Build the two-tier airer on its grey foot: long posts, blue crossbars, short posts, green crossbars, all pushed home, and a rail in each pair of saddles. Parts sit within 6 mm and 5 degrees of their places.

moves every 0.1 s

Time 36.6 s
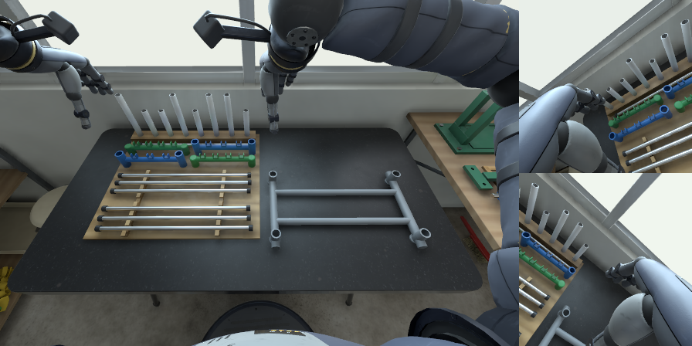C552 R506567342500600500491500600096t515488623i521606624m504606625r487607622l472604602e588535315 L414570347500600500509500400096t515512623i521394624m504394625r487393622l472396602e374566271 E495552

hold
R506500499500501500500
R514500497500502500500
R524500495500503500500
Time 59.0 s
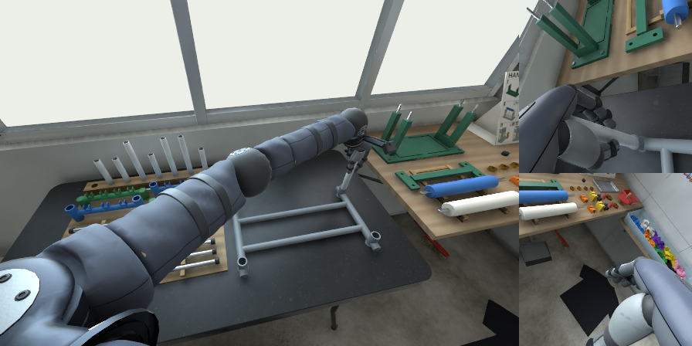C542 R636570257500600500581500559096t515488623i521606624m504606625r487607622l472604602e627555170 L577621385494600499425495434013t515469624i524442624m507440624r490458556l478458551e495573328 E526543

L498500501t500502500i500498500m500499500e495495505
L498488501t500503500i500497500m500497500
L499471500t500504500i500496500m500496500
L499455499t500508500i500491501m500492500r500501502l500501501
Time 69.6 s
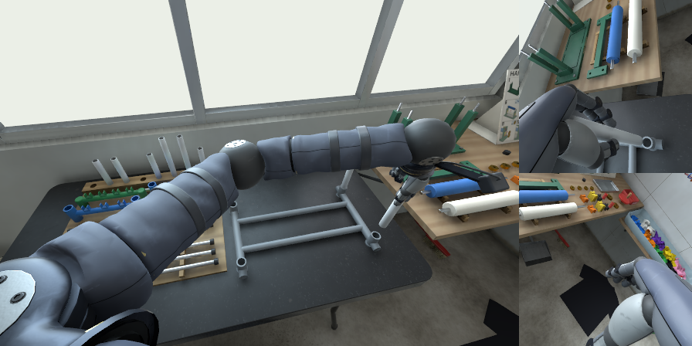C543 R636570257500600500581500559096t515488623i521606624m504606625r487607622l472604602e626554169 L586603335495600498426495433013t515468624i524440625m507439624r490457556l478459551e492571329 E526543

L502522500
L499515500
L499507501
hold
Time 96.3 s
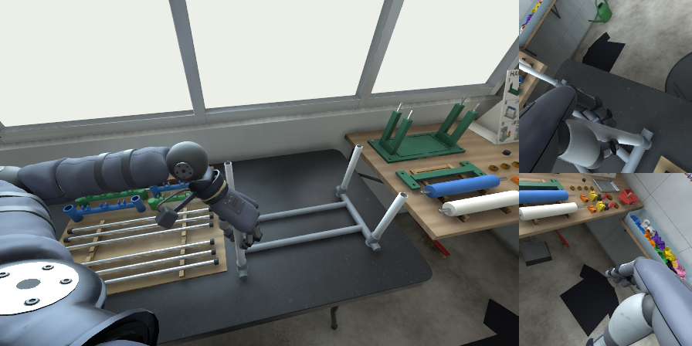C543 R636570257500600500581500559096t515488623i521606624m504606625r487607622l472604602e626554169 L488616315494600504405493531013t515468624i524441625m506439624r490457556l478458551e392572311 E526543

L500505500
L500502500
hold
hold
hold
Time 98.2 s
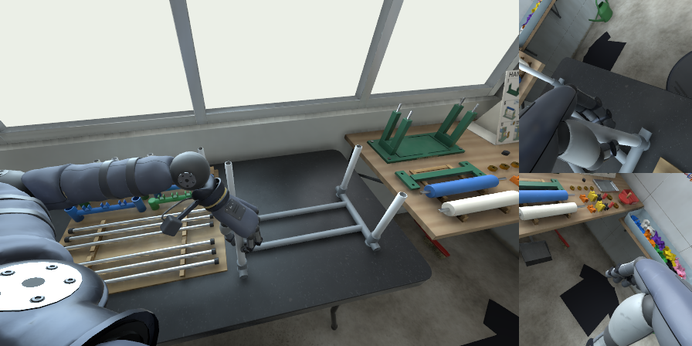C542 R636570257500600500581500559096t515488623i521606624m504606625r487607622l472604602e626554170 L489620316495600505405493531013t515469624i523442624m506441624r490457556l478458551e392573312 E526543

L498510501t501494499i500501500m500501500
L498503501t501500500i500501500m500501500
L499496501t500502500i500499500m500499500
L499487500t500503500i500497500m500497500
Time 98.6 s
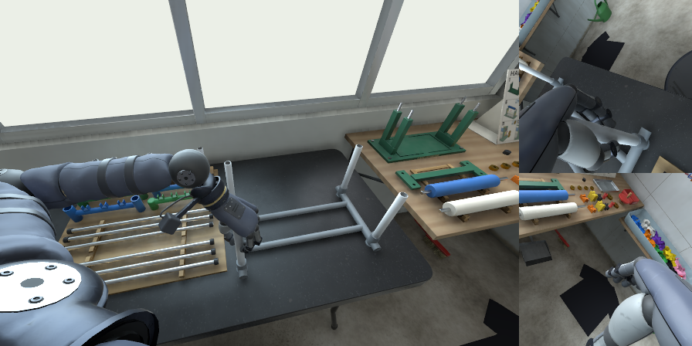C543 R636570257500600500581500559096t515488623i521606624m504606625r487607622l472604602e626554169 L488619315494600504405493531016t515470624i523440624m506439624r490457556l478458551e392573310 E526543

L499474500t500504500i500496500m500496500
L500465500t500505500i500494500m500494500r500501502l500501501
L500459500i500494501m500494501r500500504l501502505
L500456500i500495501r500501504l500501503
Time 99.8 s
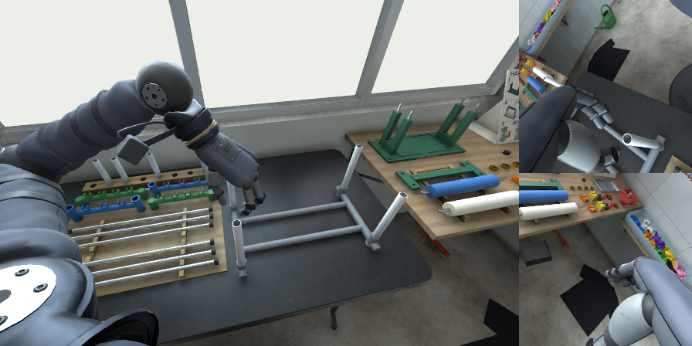C543 R636570257500600500581500559096t515488623i521606624m504606625r487607622l472604602e626554169 L488582315494600504405492531030t515476624i523431625m506431625r490460566l479461559e398566319 E526543

hold
hold
B500500496
B500500485
B500500470
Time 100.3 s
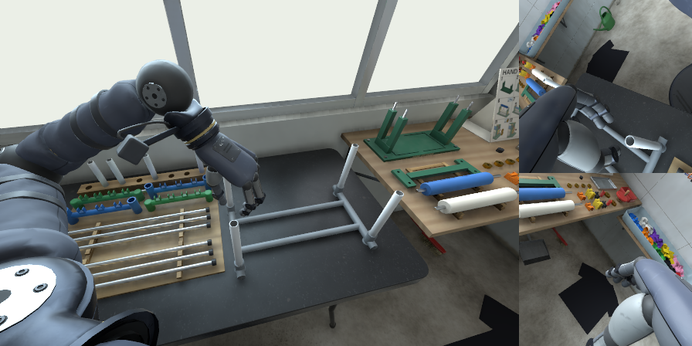C543 R636570257500600500581500559096t515488623i521606624m504606625r487607622l472604602e627554170 L488582315494600504405493531030t515476624i523431625m506431625r490460566l479461559e398566318 E526543

R501500498 L501500500 B500500455
B500500443
L502500499 B500500434
R500500499 B500500431
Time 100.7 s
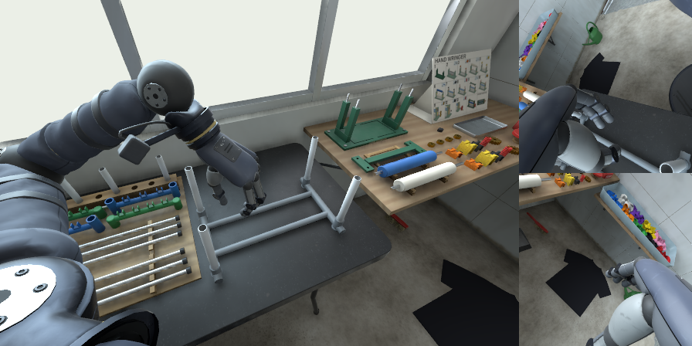C543 R636570256500600500581500559096t515488623i521606624m504606625r487607622l472604602e627554172 L489582315494600504405493531030t515476624i523431625m506431625r490460566l479461559e396566317 E526543

B500500431
B500500434
B500500441
B500500452
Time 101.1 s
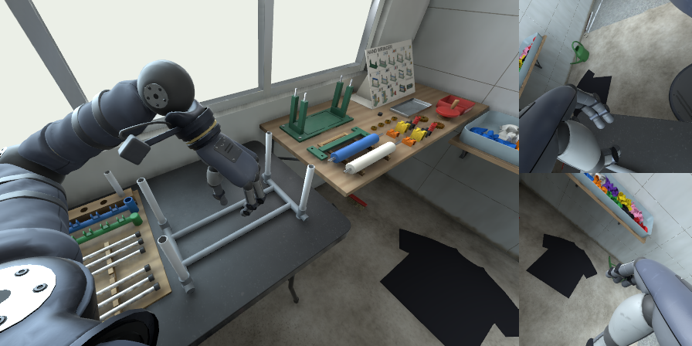C543 R636570256500600500581500559096t515488623i521606624m504606625r487607622l472604602e627554171 L489582315493600504405492531030t515476624i523431625m506431625r490460566l479461559e397566318 E526543

B500500466
R499500501 L498500501 B500500481
R499500502 B503500494
R499500502 B512500500
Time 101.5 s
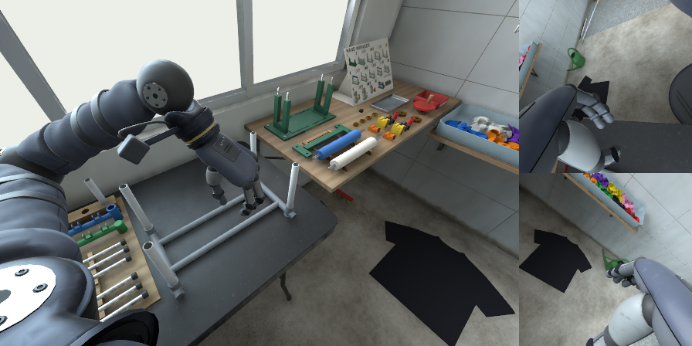C543 R636570257500600500581500559096t515488623i521606624m504606625r487607622l472604602e626554169 L488582315493600505405492531030t515476624i523431625m506431625r490460566l479461559e399566320 E526543

B526500501
B540500501
B550500501
B556500500
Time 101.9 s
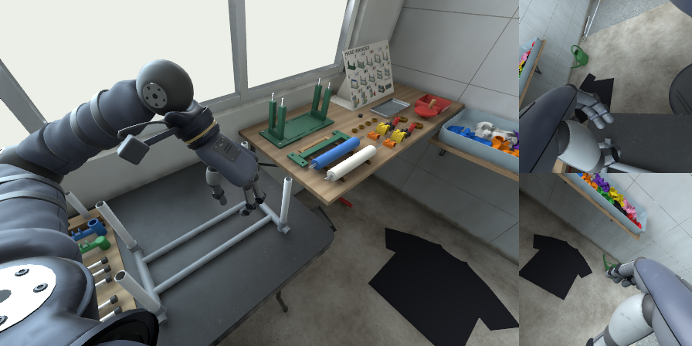C543 R636570257500600500581500559096t515488623i521606624m504606625r487607622l472604602e625554166 L488582315494600504405492531030t515476624i523431625m506431625r490460566l479461559e397566316 E526543

B559500500
B558500500
B553500500
B544500500
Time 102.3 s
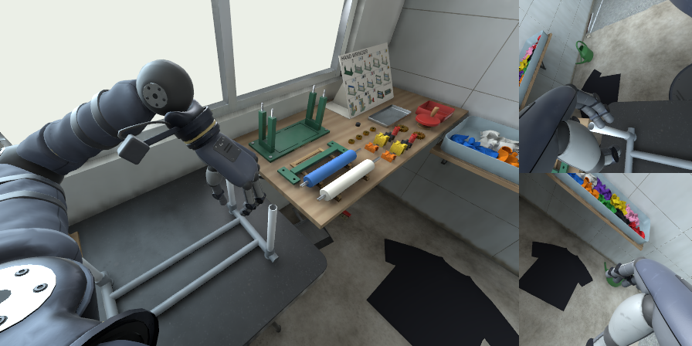C543 R636570256500600499581501559096t515488623i521606624m504606625r487607622l472604602e625554166 L488582315493600504405492531030t515476624i523431625m506431625r490460566l479461559e397566316 E526543

L499499498 B532500500
L498499496500500500500 B518500500
B506500502
B499500508
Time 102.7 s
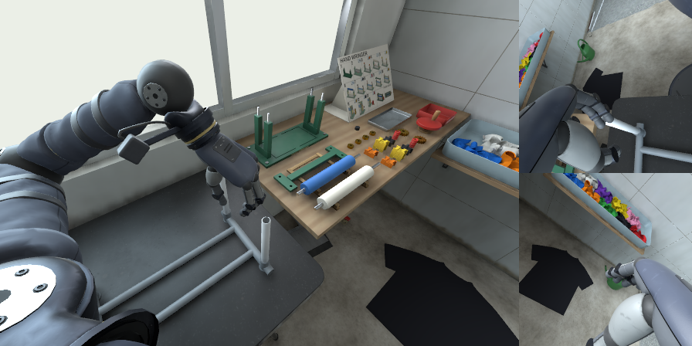C543 R636570257500600500581501559096t515488623i521606624m504606625r487607622l472604602e626554168 L488582315493600504405492531030t515476624i523431625m506431625r490460566l479461559e399566319 E526543

L499499498 B498500518
B500500529
R500500503 B501500538
L499500502 B500500546
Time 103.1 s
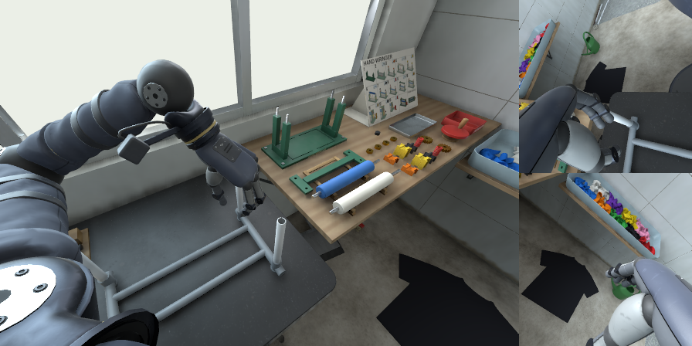C543 R636570257500600500581501559096t515488623i521606624m504606625r487607622l472604602e625554166 L488582315493600504405492531030t515476624i523431625m506431625r490460566l479461559e400566321 E526543

R499500501 B500500554
B500500562
B500500567
B500500572
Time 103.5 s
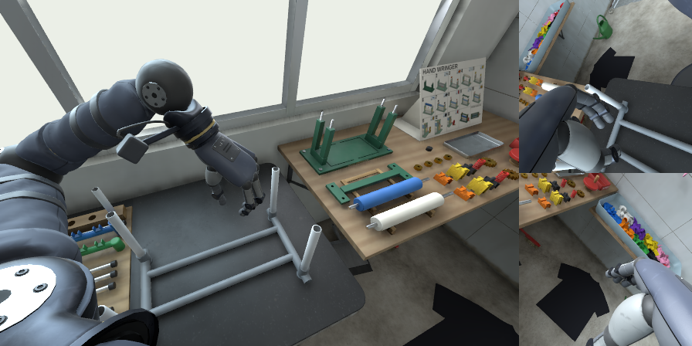C543 R636570257500600500581500559096t515488623i521606624m504606625r487607622l472604602e625554166 L488582315493600504405492531030t515476624i523431625m506431625r490460566l479461559e401566322 E526543

R500500501 B500500576
L499500500 B500500579
R499499500 B500500580
B500500579
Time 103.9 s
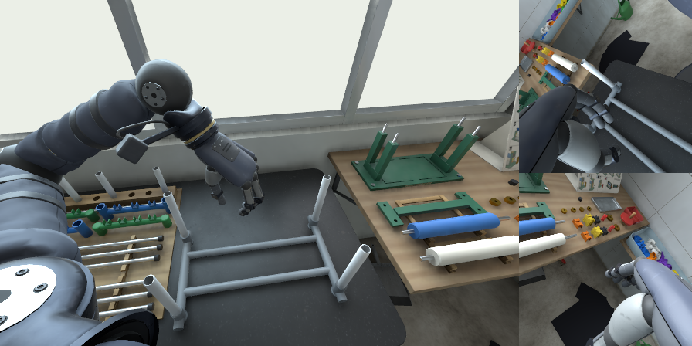C543 R636570257500600500581500559096t515488623i521606624m504606625r487607622l472604602e625554165 L488582315493600504405492531030t515476624i523431625m506431625r490460566l479461559e402566322 E526543

B500500578
B500500576
B500500572
B500500567
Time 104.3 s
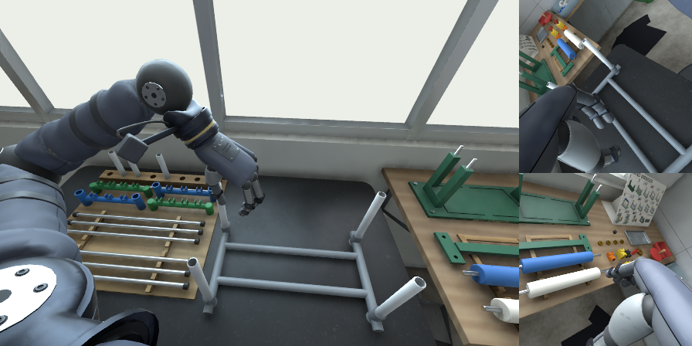C543 R636570257500600500581501559096t515488623i521606624m504606625r487607622l472604602e627554169 L488582315493600504405492531030t515476624i523431625m506431625r490460566l479461559e398566319 E526543

R500500499 B500500561
B500500554
L501500499 B500500546
R500500499 B500500537
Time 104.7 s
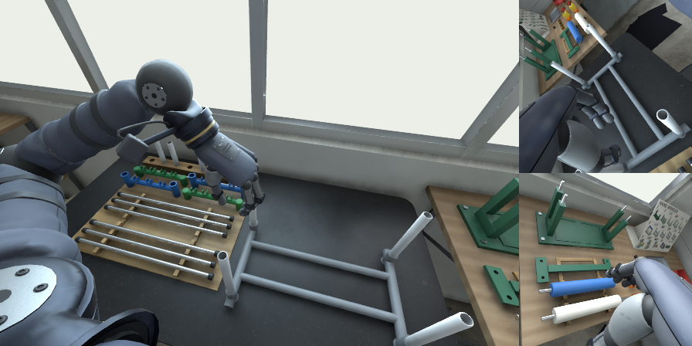C543 R636570257500600500581500559096t515488623i521606624m504606625r487607622l472604602e626554167 L488582315493600504405493531030t515476624i523431625m506431625r490460566l479461559e400566320 E526543

B500500527
B500500518
R501500498 L501500500
hold
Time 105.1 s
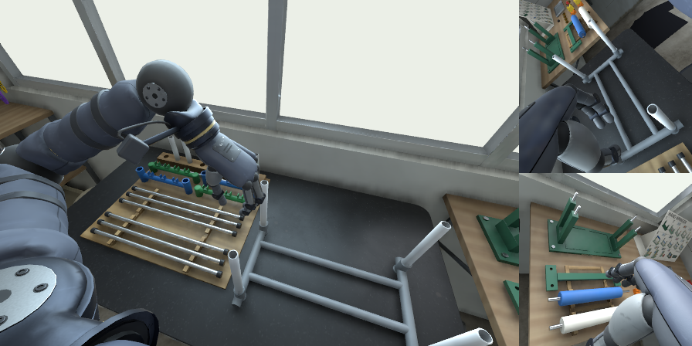C543 R636570257500600500581500559096t515488623i521606624m504606625r487607622l472604602e626554169 L488582315493600504405493531030t515476624i523431625m506431625r490460566l479461559e399566319 E526543

hold
hold
hold
hold
E486504
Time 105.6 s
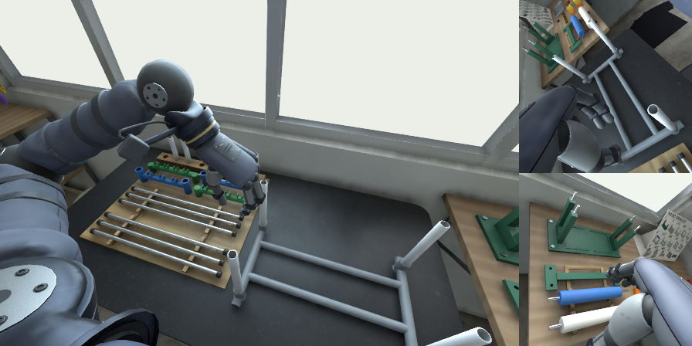C543 R636570257500600500581500559096t515488623i521606624m504606625r487607622l472604602e626554169 L488582315493600504405492531030t515476624i523431625m506431625r490460566l479461559e399566319 E526543

E461511
E435519
E424522
E437518
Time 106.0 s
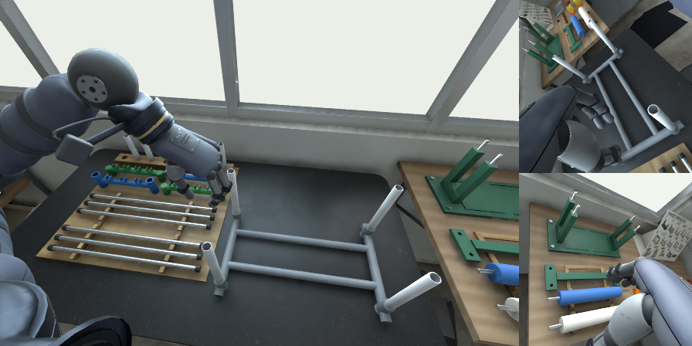C546 R627569286500600500566500575096t515488623i521606624m504606625r487607622l472604602e636553198 L470581311493600502401492510030t515476624i523431625m506431625r490460566l479461559e381565295 E513547

hold
hold
hold
hold
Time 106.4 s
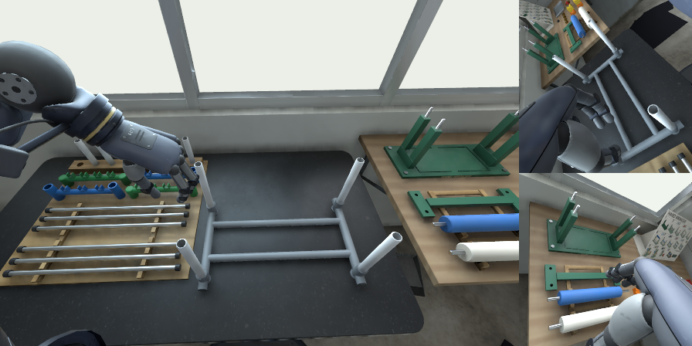C548 R618568302500600500556500583096t515488623i521606624m504606625r487607622l472604602e639552216 L460580306492600501400492497030t515476624i523431625m506431625r490460566l479461559e374564280 E506549

hold
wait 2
L499490501500497500500
L496480504500493500500
L487476513500489499500
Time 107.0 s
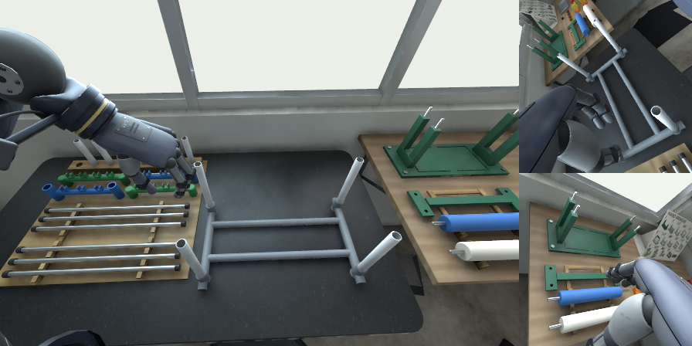C548 R618568302500600500556500583096t515488623i521606624m504606625r487607622l472604602e639552216 L459577307492600501400492494030t515476624i523431625m506431625r490460566l479461559e374562280 E506549

L476479522500486499500
L465491532500483499500
L457506539500481499500
L454517540500480499500
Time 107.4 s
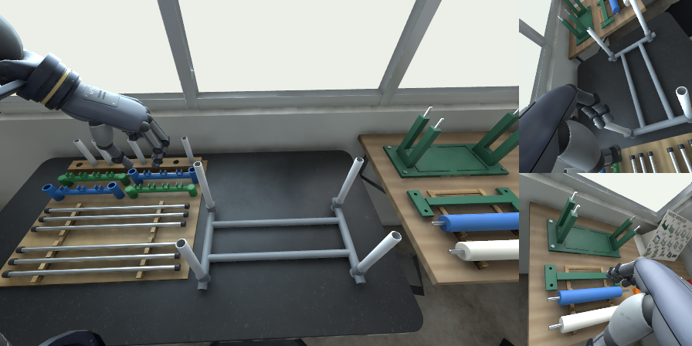C548 R618568302500600500556500583096t515488623i521606624m504606625r487607622l472604602e639552216 L447571318494600500404494471030t515476624i523431625m506431625r490460566l479461559e370560272 E506549

L455522539500480500500
L455524537501480500500
L453525535501480500500
L450526531501479500500
